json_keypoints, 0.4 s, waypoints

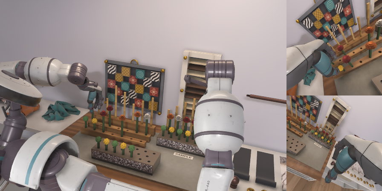R 488 -627 370, 0 0 -100, 100 0 0, 119, tips 21 -14 152, 30 130 154, 6 130 155. L 738 7 185, 0 0 -100, -100 1 0, 37, tips 21 -29 153, 34 -87 155, 9 -87 154. Base. Camera -540 -725 860, 87 31 -38, 36 -93 5
{"right": {"points": [488.2, -627.0, 490.2, 418.6, -627.0, 370.2, 557.6, -627.0, 370.2], "thumb": [21.3, -13.6, 151.9], "index": [29.9, 129.6, 153.6], "middle": [5.7, 130.2, 154.5]}, "left": {"points": [738.4, 7.6, 304.6, 709.6, 7.4, 184.6, 767.0, 6.7, 184.5], "thumb": [21.5, -29.3, 153.3], "index": [33.8, -87.2, 154.6], "middle": [9.3, -87.1, 154.3]}, "base": [0.0, 0.0, 0.000]}

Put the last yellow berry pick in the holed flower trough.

{"right": {"points": [488.1, -627.1, 490.1, 418.5, -627.1, 370.2, 557.5, -627.1, 370.1]}, "left": {"points": [738.3, 8.1, 234.2, 709.4, 9.0, 114.2, 766.7, 8.2, 114.1], "thumb": [21.6, -29.2, 153.3], "index": [33.7, -86.8, 154.5], "middle": [9.4, -86.8, 154.8]}, "base": [0.0, 0.1, 0.000]}
